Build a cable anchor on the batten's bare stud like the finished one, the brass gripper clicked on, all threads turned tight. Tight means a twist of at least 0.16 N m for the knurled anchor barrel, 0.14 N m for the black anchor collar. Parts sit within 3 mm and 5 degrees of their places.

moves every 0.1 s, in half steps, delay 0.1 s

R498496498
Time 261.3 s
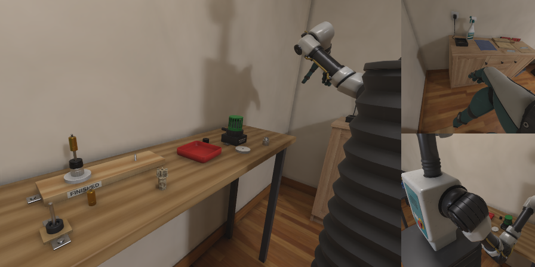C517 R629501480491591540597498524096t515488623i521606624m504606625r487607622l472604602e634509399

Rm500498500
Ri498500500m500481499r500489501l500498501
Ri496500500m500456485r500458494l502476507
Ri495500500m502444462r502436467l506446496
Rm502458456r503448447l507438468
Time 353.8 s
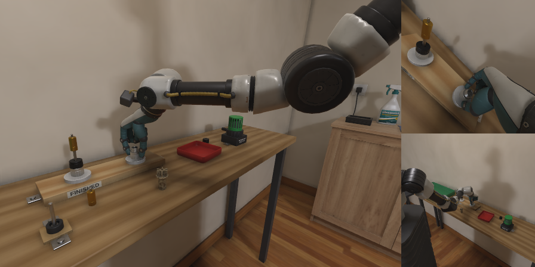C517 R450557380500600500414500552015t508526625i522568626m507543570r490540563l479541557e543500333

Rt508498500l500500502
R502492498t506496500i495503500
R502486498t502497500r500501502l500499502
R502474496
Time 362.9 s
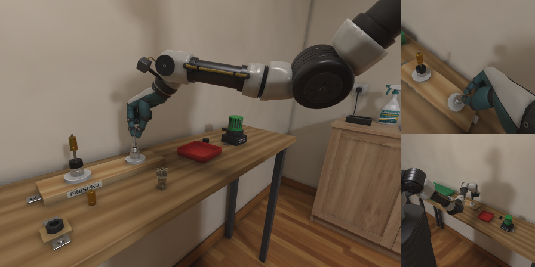C517 R451542382486597482415497552000t515538625i517555626m506544569r490541562l478540556e552499344

R500498496
R500500498
R502502500
R504500502
R504502502
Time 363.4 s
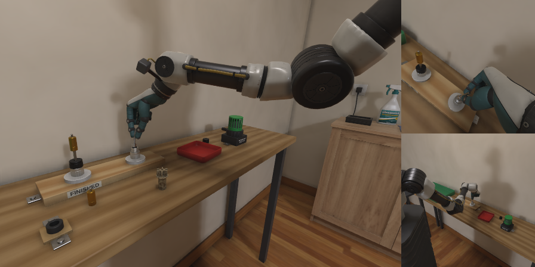C517 R451543382486597482415497552000t515538625i517555626m506544569r490541562l478540556e551499344

R504502502
R504502502
R502500498504500498500
R501500492510500495500
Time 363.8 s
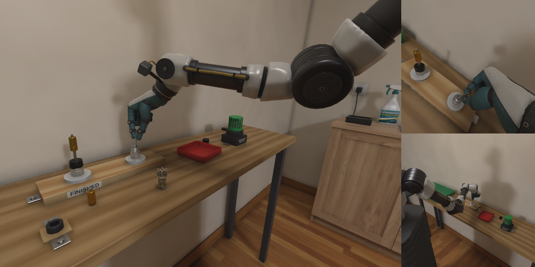C517 R451544383486597482415497552000t515538625i517555626m506544569r490541562l478540556e551499344

R497500486519500491500
R495500486523500490500
R495502486523500488500
R497504488519500489500
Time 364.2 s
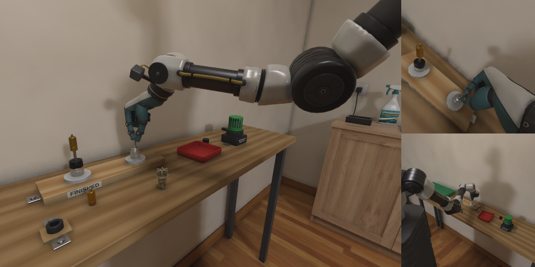C517 R450545381494600497415496552000t515538625i517555626m506544569r490541562l478540556e548500338

R499502490515500491500
hold
hold
hold
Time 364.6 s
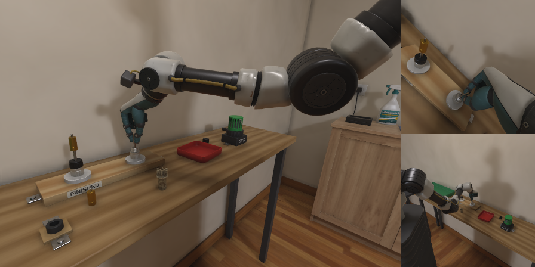C517 R450546381497600502415496552000t515538625i517555626m506544569r490541562l478540556e546501335

hold
Rt501503499i500498499
Rt500501500i500499500
R500494498t500498500i500502500
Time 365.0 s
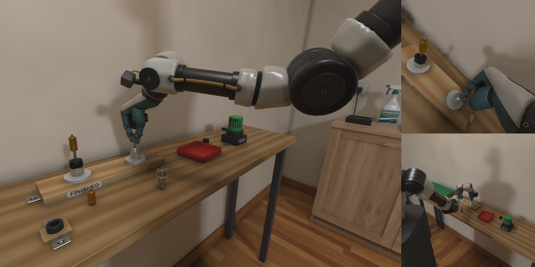C517 R450546381497600502415496552000t515537625i516555626m506544569r490541562l478540556e546501335

R500490498t500496500i500504500
R502482498t500491499i499510499m500500501r500500501l500500501
R506474500t500484500i499518500m500500502r500500502l500500502
R515472511i499515500m500500502r500499503
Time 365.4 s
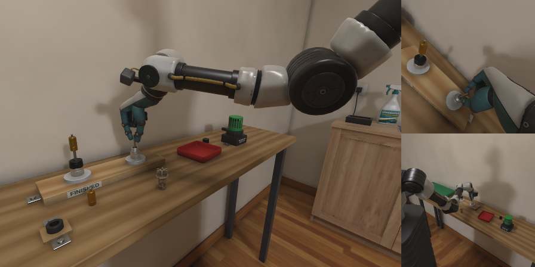C517 R450544381497600502415496552010t515529624i516565625m506544570r490541563l478540557e546501336

R528476528500504500500i499509500m500500502r500499503l500500502
R547486549500510500500t500497500m500500502r500500502
R562498566500514500500m500500502r500500501l501500501
R575510579500518500500m500500502r500500501
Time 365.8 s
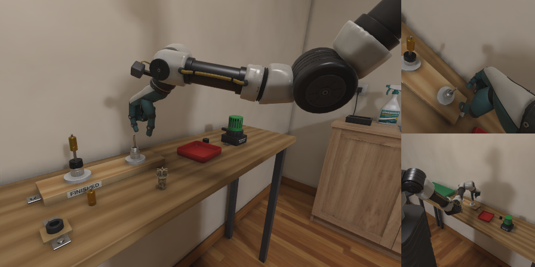C517 R458541390497600502417496556023t515520625i515574625m506543573r490541565l478540559e553500343

R578512586498522500500l501500501
R584516590498524498500
R582514588498526498500
R584516590500528498500
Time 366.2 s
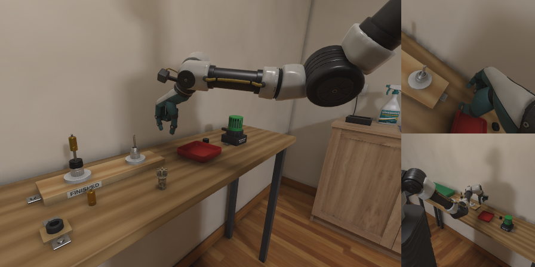C517 R473545407498600501427498569024t515520625i515574625m506543574r490540566l479539560e565497353

R582516590500528498500
R582516588500526498500
R580516588498524498500
R579516584498522500500
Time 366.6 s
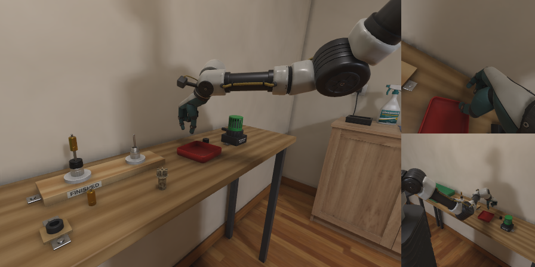C517 R489549425499600500441499580024t515520625i515574625m506543574r490540566l479539560e573492361

R573516577500520500500
R562518564500516498500
R549518551500512498500
R532520534500508500500
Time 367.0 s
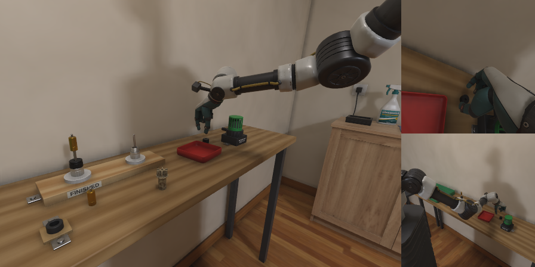C517 R502553439500600499450500587024t515520625i515574625m506543574r490540566l479539560e574488365

R519518519502506500500
R510512507
hold
hold
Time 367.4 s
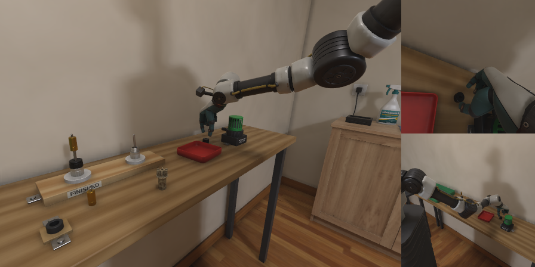C517 R504556442500600500453500588024t515520625i515574625m506543574r490540566l479539560e572489364

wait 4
R500494494
hold
hold
hold
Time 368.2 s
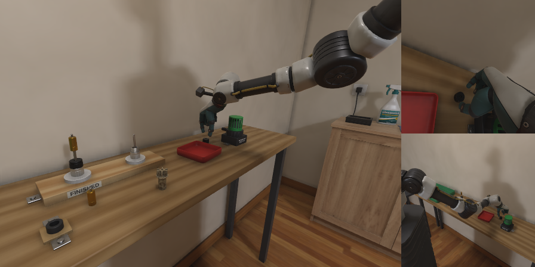C517 R504556442500600500453500588024t515520625i515574625m506543574r490540566l479539560e572489364

R500510498
R500524498
R500530498
R498526498
R500520496
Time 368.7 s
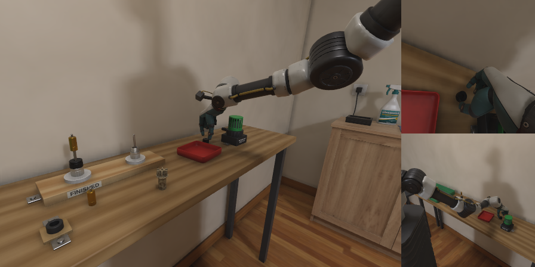C517 R504562442500600500453500588024t515520625i515574625m506543574r490540566l479539560e567490361

R500514494
R502504496
R502498496
hold
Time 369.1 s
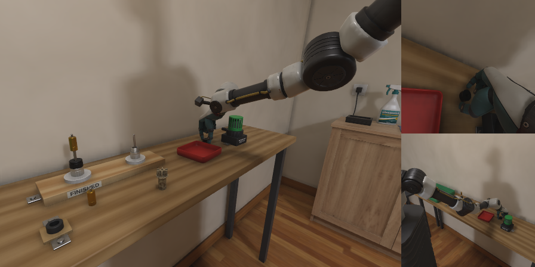C517 R504564442500600500453500588024t515520625i515574625m506543574r490540566l479539560e564490360

hold
R502494496t500506500i500495500
hold
Ri500495500
Rt500505500i500495500
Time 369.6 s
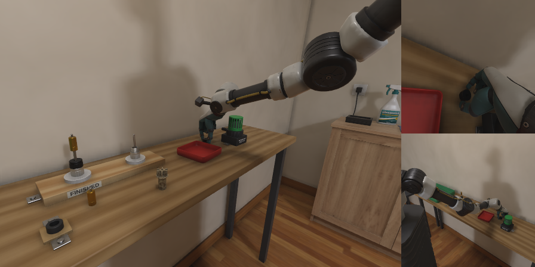C517 R504564442500600500453500588017t515525625i515570626m506543574r490540566l479539560e565491360

Rt500504500i500495500
Rt500505500i500494500
Rt500501500i500498500
R502496496t500505498i500495498m500500499r500500499l500500499
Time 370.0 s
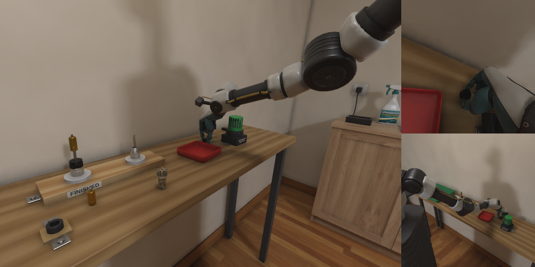C517 R504564442500600500453500588012t515528625i515567626m506543574r490540566l479539560e565491360

Rt500510497i501491497m500500497r500500497l500500497
Rt501511497i502490497
Rm500500497r500500497
R502490496m500500497r500500497l501501498
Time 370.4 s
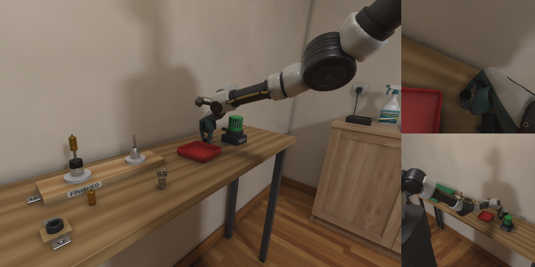C517 R504564442500600500453500588011t515529624i516566625m506543571r490540564l479540557e565491360

R502480496m500500497l501501498
R497468492m500500497r500500497l501501498
R489460483500498500500m500500497r500500497l500500498
R476456466500494500500
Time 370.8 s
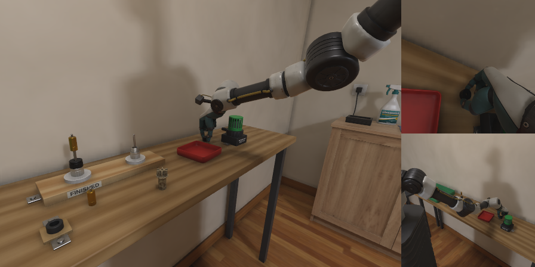C517 R503560441500600500452500588011t515529624i516566625m506544567r490540560l479541554e569490362

R463456451500490500500i500491498m500500497r500501497l500500498
R450458436500486500500
R439460428500484500500
R431462419498480500500t502509498m500501498r500501499l500501499
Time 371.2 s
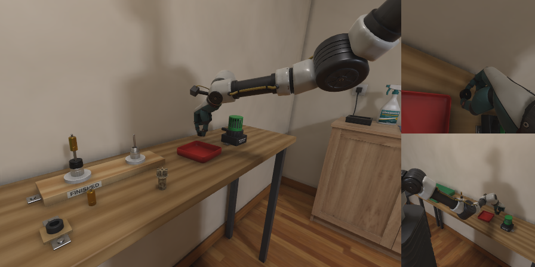C517 R494552430500600501445499584011t515529624i515566625m506544564r490541557l479541552e573492362

R427464417498478500500
R426466415500476500500
R428466415500476500500r500501499l500501499
R428466415500476500500
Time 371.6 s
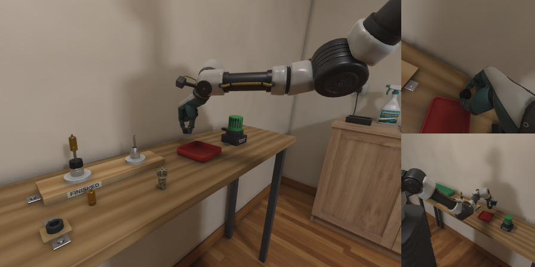C517 R481547416500600500434500575011t516529624i515566625m506545563r490542557l478542552e568495357

R428464415500476500500
R428464415500476500500
R428466415498478500500
R431468419498480500500
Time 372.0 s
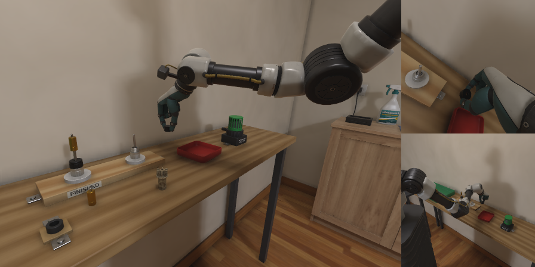C517 R467541400500600500423500564011t516529624i515566625m506545563r490542556l478542551e558498349

R437472424500482500500
R444476434500486502500
R454484443500488502500
R465492458500492500500
